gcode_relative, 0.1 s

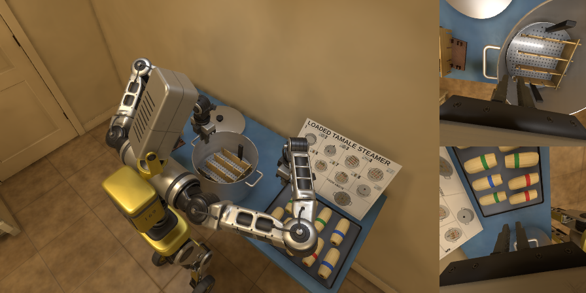R 375 -340 254, 0 0 -100, -100 0 0, 14. L 339 63 227, 1 0 -100, -7 -100 0, 20. Base. Camera -181 -513 1109, 47 43 -77, 66 -75 -2

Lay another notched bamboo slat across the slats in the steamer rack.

T2 G91 G1 X-2.0 Y23.9 Z0.5 A0.0 B0.0 C-0.5 S19.8
